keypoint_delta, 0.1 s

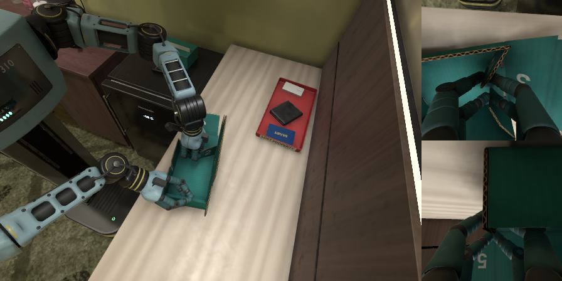R -50 606 181, 79 60 -15, 18 0 98, 8, tips 20 -11 135, 19 13 129, -19 6 133, -19 -3 132. L -29 635 355, 3 100 -2, 33 1 94, 0, tips 19 -2 127, 19 -17 130, -19 -9 127, -19 5 125. Base. Camera 1534, 4 84 54, 100 -4 0

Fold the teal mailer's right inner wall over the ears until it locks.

R502508500499504509497504493t501504499i500498500m500498499r500500500 L501506500499500502499500502t502485490i500519493m500515493r500490495
